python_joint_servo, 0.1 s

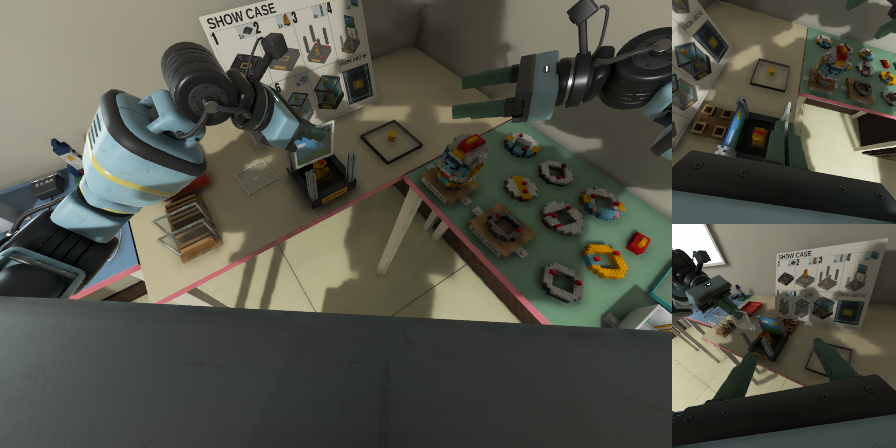R joints 111 58 -86 91 -39 41 -63, 608 -199 251, 33 85 -41, 93 -36 0, 80. L joints 77 29 -42 110 -121 75 3, 563 59 198, 42 -60 -68, -81 -58 1, 2. Torso joints 398. Base. Head 3 60. Camera 184 3 525, 50 3 -87, 5 -100 0
right.servo_j([1.931, 1.013, -1.501, 1.591, -0.687, 0.719, -1.097])
right.gripper.move(0.080)
left.servo_j([1.344, 0.509, -0.737, 1.923, -2.113, 1.300, 0.054])
left.gripper.move(0.002)
torso.move(0.398)
base.move(0.000, 0.000, 0.000)
head.move(0.052, 1.049)

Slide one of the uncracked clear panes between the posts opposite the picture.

right.servo_j([1.932, 1.013, -1.502, 1.593, -0.688, 0.718, -1.096])
left.servo_j([1.376, 0.435, -0.776, 1.871, -2.161, 1.302, 0.078])
left.gripper.move(0.000)
head.move(0.054, 1.048)
